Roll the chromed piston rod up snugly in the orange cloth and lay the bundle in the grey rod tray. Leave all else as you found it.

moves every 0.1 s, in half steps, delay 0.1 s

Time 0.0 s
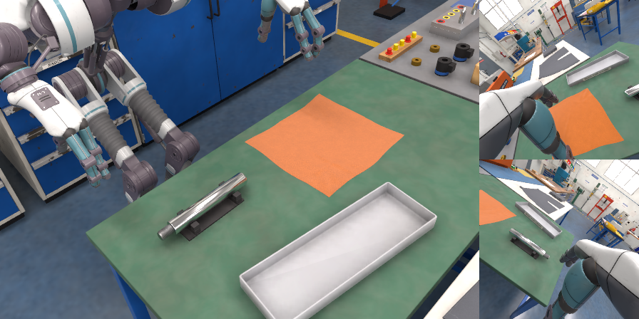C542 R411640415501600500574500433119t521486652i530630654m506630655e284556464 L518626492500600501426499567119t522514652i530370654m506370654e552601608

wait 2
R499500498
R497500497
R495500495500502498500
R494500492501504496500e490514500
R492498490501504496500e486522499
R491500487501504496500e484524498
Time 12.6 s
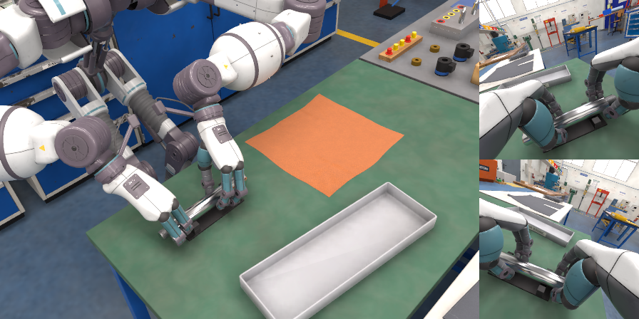C542 R454674399521597515568496427024t522534653i530581654m506577654e310624423 L475675420483596479432504573024t521466653i529420654m505423655e534632546

R511430515 L511428515e513458514
R532442537 L534434539e527468540
R557468561 L559458562e540486570
R577490581 L579484579t501475493m501509496e551496595
R584494585e582510469 L587492583500502502500e550498607
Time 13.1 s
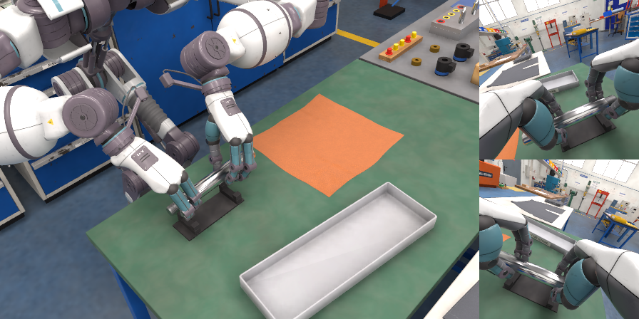C542 R464664409521597515568496427023t522534653i530581654m506577654e319623419 L485665431484596479431504573024t521466653i529420654m505423655e541627557

R582498586e590510471 L586494585e546498612
R580498586500500498500e593510473 L584492587e540498613
R578498585e598514477 L582494586e534498613
R580498586e606514481 L582496586e528498614
R582498584e611512484 L584494585e521496614
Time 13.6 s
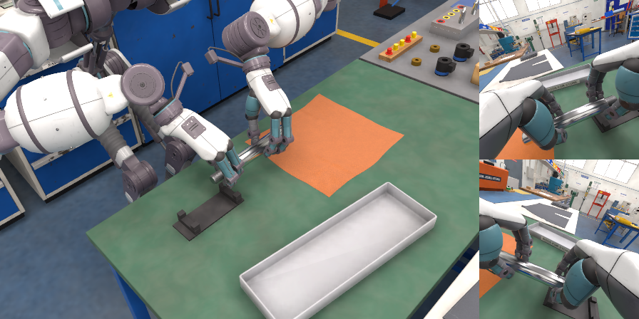C542 R485664430522596515568496427023t522534653i530581654m506576654e343627413 L505665451483596479432504573024t521466653i529420654m506423655e550627586

R582500586e614512489 L584496587e517496615
R580498584e614510495 L584494587e512494612
R578498585e617510500 L584492587e505492614
R578498585e618508506 L584492585e501492614
R578500583e616508512 L582496584e496492608
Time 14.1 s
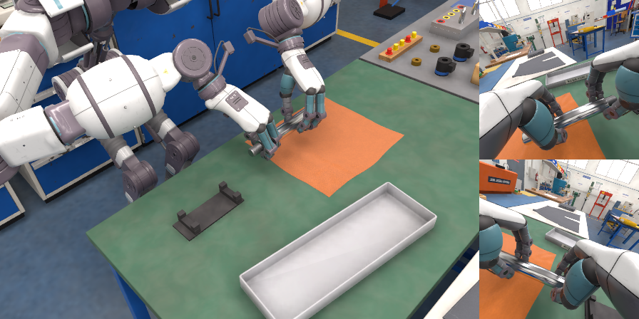C542 R505665452521596515568497427023t523534653i530581654m506576654e373629412 L526665472483596479432504573024t521466653i529420654m506423655e553626614

R572508575e603510515 L575506578e491496597
R560520564e586514517 L564516567e488502582
R540538545e558522516 L546534546500500498500e491510560
R524550527e530528512 L528546529e493516537
R508548510500500498500e509528506 L513544514e494516517
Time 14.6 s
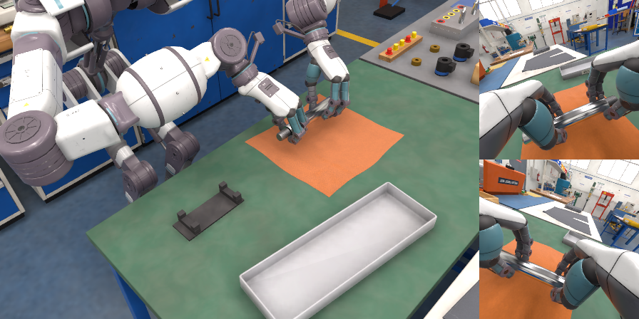C542 R519672466521597515568497427023t523535653i530581654m506576654e393634416 L540673487483596479432504573024t521466653i529420654m506423655e550628633

R500538502e497522503 L505532505e498512508
R496518499e494512501 L500514502e500506502
Re494504499
Ri499481494
hold
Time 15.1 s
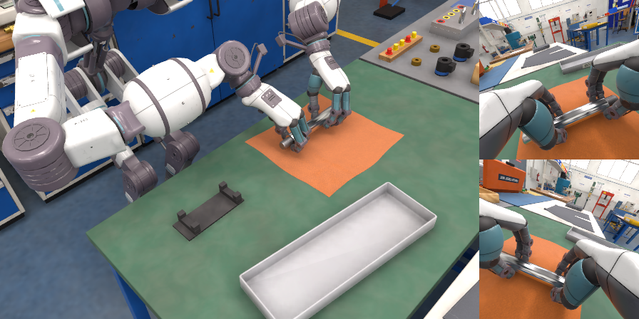C542 R520677466522596515568496427023t523535653i530581654m506576654e393637416 L541678487483596479432504573024t521466653i529420654m506423655e550630634

L500492500t502475492m501510495
R497500497 L500494498
R497504495 L501498496
R498506493 L501502496
R497506495 L500504498
R496506499 L500502502
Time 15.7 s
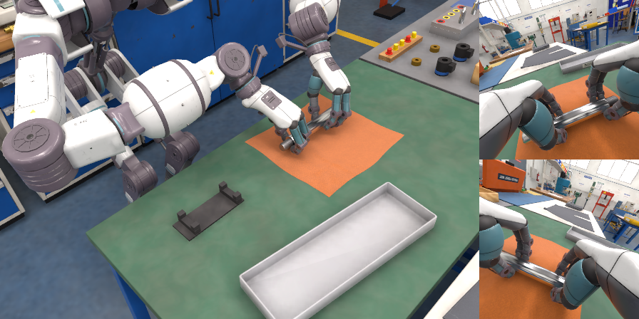C542 R520679466522596515568496426023t523535653i530581654m506576654e392638416 L541679487483596479432504573024t521466653i529421654m506423654e550631633

R496504499 L499500504
R496502499 L501498502t503473492i500517495m500510497
R496504499 L501502502500500500500
R498496500 L500494502
Rt501527492m501491497
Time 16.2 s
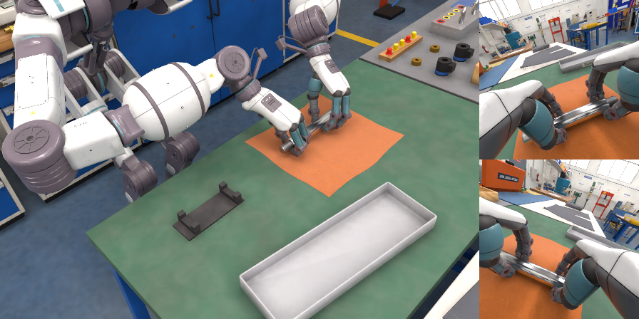C542 R520680466522596515568496426023t523535653i530581654m506576654e392639417 L541680486483596479432504574024t521466653i530421654m506423655e550632633

Lt503472491i500518494m501511496
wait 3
R498496500 L500492502
Rt501520494i499486496m500493497 L500496500
Rt500507499i500495499m500498499 Lt502480494i499511496m500505497
Rt500499500i500501500m500501500 Lt500496498i499498499m499494499
L500496502t500507500i499489500m499486500
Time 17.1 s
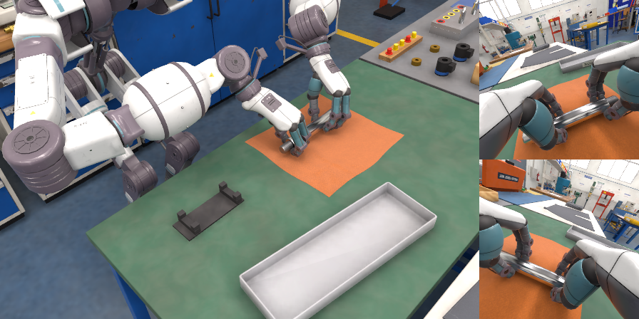C542 R520680466522596515568496427024t523534653i530581655m505576655e392638416 L541680486483596479432504573024t522466653i530421654m506423655e550632633

Ri500501500m500501500 Lt500510500i500488500m500488500
Rt500500499m500501500 Lt500510501i500489501m500489500
Rt500498500i500502500m500503500 Lt500505500i500496500m500496500
Rt499494500i500506500m500509500 Lt500501500i500501500m500499500
Rt499490500i499511499m500513499 Li500502500
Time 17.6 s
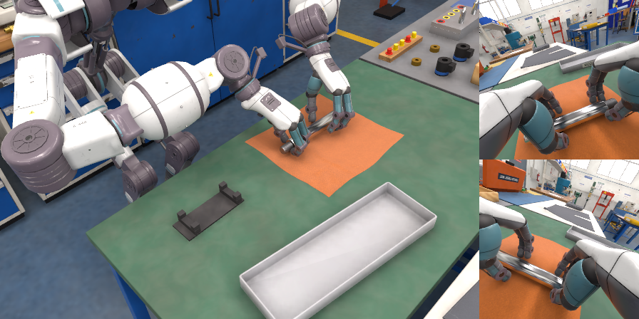C542 R520679466522596515568496427030t523531653i530584655m506580655e392638416 L541680487483596479432504573049t521476653i530407655m506407654e550631633

Rt499493500i499507499 Lt500499500
Rt499497500i500502500
Rm500501500
Rt500501500
Rt500501500
hold
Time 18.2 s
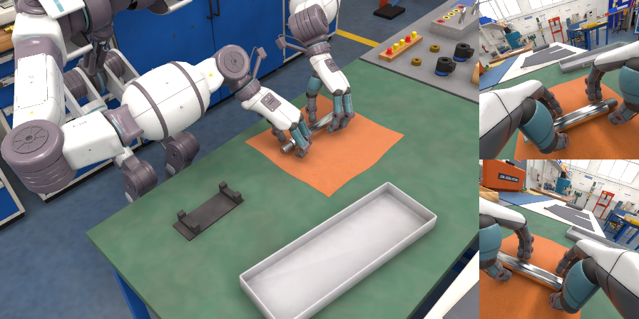C542 R520679466522596515568496427046t522524653i530591655m505591654e392638416 L541680487483596479432504573046t521475653i530409655m506408654e550631633

hold
hold
hold
L500502500
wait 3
R500484500t500498500i500502500m500502500 L500482500t500502500i500498500m500498500
R500466500498500500500 L500464500500502500500
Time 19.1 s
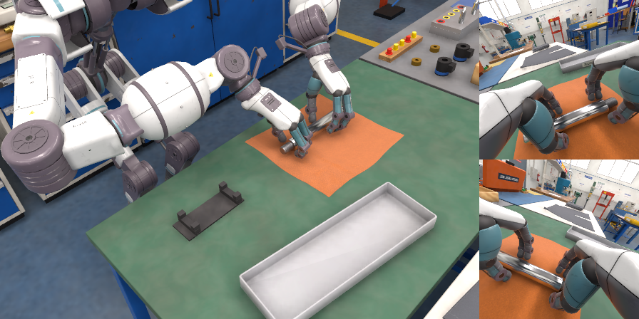C542 R520679466522596515568497427046t522524653i530592655m505591654e392638416 L541679487483596479432504573047t521476653i530409655m506408654e550631633

R497442503498496500500 L501442504500506498500
R492436506498490501500e499460494 L499438512501512496500
R487454509495478503500 L501454523501522494500
R483482512491468504500 L501482531504532493500
R480502516490462506500 L504502536504538491500e492484541
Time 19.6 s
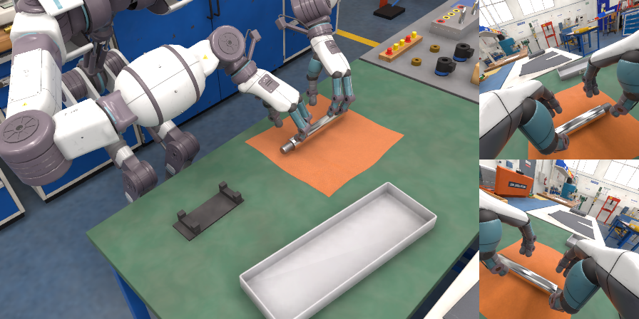C542 R517667467519597514577494437050t522523653i530593655m505593654e390631415 L541668491484597483444506583050t521477653i530407655m506406654e550627637

R480504514490462506500 L504504536504538491500
R480502514490462506500 L502502535502538490500
R478502515492462506500 L499504537502538490500
R478502515493462504500 L501504537504538491500
R478504515493462504500e480486497 L502502535504538491500
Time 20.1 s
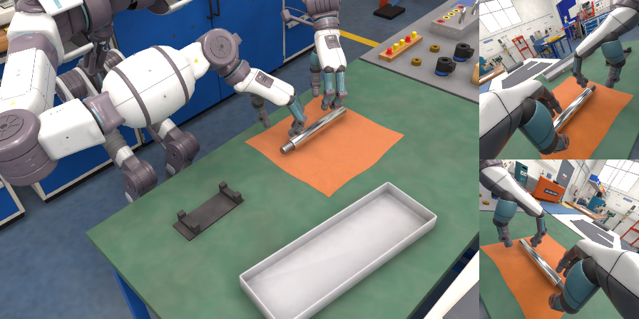C542 R512668471510599510594494466050t522523653i530593655m505593654e384629413 L542669500489599490475507597050t521477653i530407655m506406654e547624646

R480504516490462506500e484486496 L502502535504538491500
R480502516490462506500e486484497 L501502537504538491500
R480502516491462504500e486488497 L501504537504538491500
R480502516493462504500 L502504535504540491500
R478504515492464506500 L500504535504538493500
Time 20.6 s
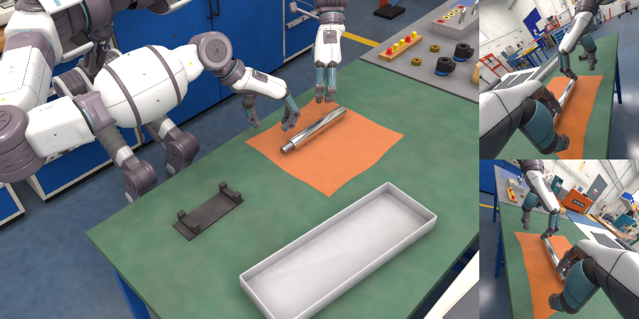C542 R506669475505600504600495499050t522523653i530593655m505593654e380626412 L542670510495600496509505599050t521477653i530407655m506406654e546624651

R480508514492466506500 L500508533504536493500
R485524511495472505500 L502526527504528493500
R490544508497480503500 L502544519503520495500
R495550503498490501500 L500550510e498508500
R498544501 L501544504502504500500
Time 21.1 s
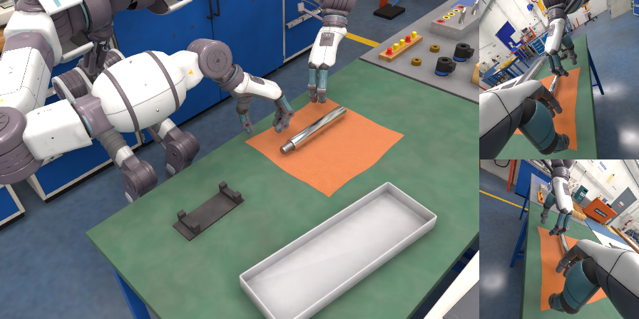C542 R503676477501600500598499521050t522523653i530593655m505593654e379628413 L542677516500600498530502595050t521477653i530407655m506406654e545626653

R500524500 L500526502
hold
hold
hold
hold
R500504500 L500504498
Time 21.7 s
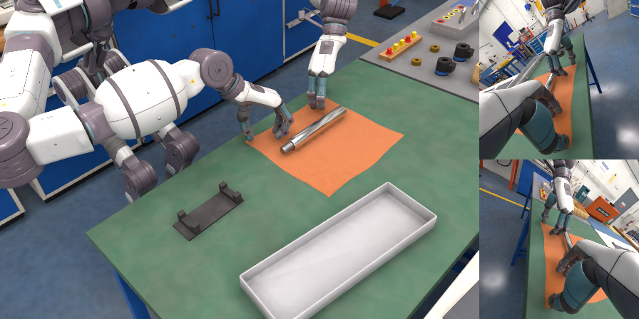C542 R503679477501600499598499521050t522523653i530593655m505593654e379630413 L542680516499600499531501595050t521477653i530407655m506406654e545627653

R500508500 L500510498
R500512500 L500512500
R500510500 L500510500
R500510500
L502510500500500500500
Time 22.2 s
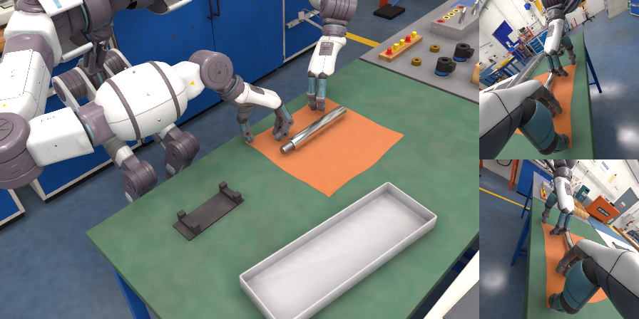C542 R503680477501600499598499521049t521523653i530593655m505593654e379631413 L542681516500600499531501595050t521477653i530407655m506406654e545627652

hold
Lt501501501
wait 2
Ri499500499
L500510500t501502500
Ri499500500 L500508500502500500500
R502508499t500502500i500497500m500497500 L500508498t501498500i500503500m500503500
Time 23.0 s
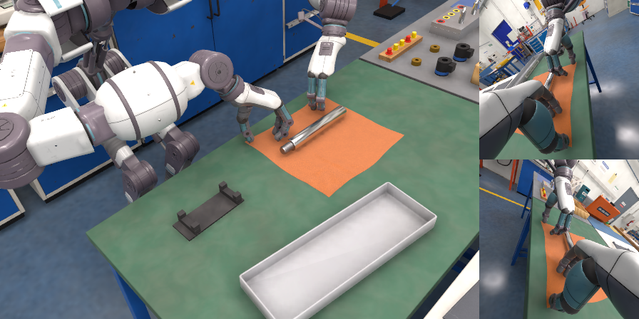C542 R503680477501600499598499521049t521523653i529593654m505593654e379631413 L542681516500600500531500595049t521476653i530407655m506406654e545627652

R504508499t501509499i500495500 L499508494502500500500t501494499i500504499m500502499
R506508499500500500500t502522496i500488498m500493498 L499508494t501483497i500510498m500505499
R508506502t503534491i500480495m501490497 L499508494t502472493i500518496m500508498
R508506502t503529491i500480495m501489497 L499508496t503470491i500520495m500511497
R508506502t502519494i500485496m500490498 L499508496t502478493i500517496m500510498
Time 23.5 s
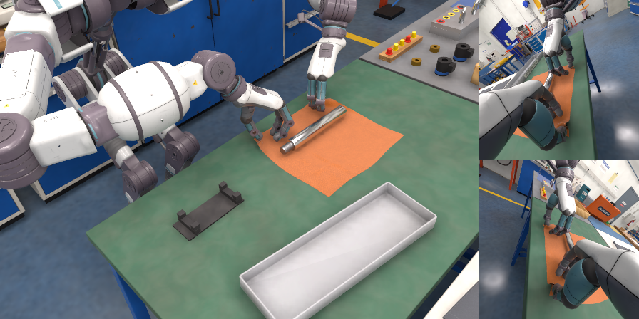C542 R504681477500600499598500521011t523549648i529577651m506584652e380631413 L542682515500600501531499595018t523456649i530420652m506414653e545627650

R508502502i500492499m500492499 L497504495t501487496i500511498m500509499
R508502502t500503501 L499504496t500492498
R508504500t500505499i500493499m500495500 L499506494t501489496i500511497m500507499
R508508500t500504500i500494499m500497501 L499508494t500490497i500510497m500505500
R508508500t500505499i500493499m500496501 L498508491t501488496i499511497m500505500
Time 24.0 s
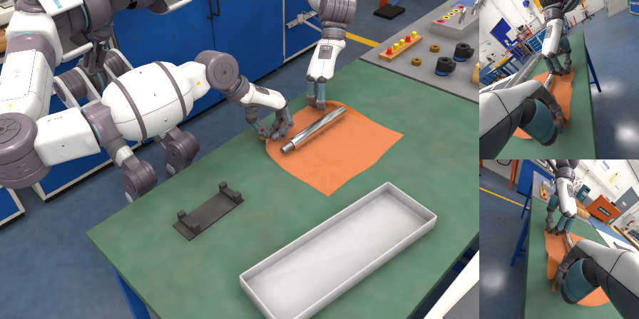C542 R506681478501600499598499521000t523556647i529570651m506572651e382631413 L541682513500600501531499595000t524446647i530428651m506426651e546628649

R508508500t500503500i500495499m500498501 L498508491t501489497i499511497
R508508500t501509498i500492498m500496500 L498510491t501484494i499514495m501504499
R508510500t501508498 L500510492t502484494m501504499
R508510502t502515494i500488496m500495498 L500510492t502482493i500516494m500504499
R508510502t502516493i499487495m500495498 L500508492i500517494m500503499
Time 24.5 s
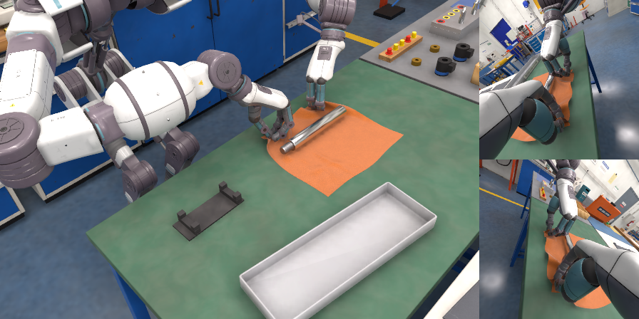C542 R507681478501600499598499521000t523556648i530568652m506567651e384632414 L541682511500600501531499595000t523446648i529428652m506431651e546628647

R510510500t502518493i499486495 L498510491t502481492i500518494m500503499
R510508500t503518492i499485494m500497499 L498510491
Rt503518492m500497499 Lt502480491i499519493m500503499
R504510499t503518491i500483493m500496499 Lt502479491
L500510498m500503500
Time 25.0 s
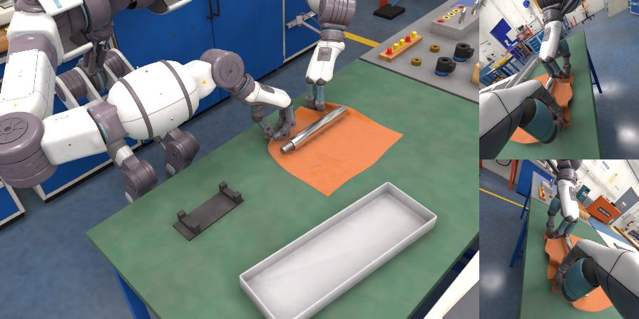C542 R509681479501600499598499521000t522557648i529569652m506564651e385632414 L540681510500600501531499595000t523446649i530429653m506434651e547628646

Rt503519492
Li500520492m500503499
Lt502478490
R502508499t503520491i500482493m501496499 L502510499i499520492
R505500497 L503500497m500503499
R508490494i499482493 L506490493
R514476485t503520490i498481492m500495498 L514474485i499521492
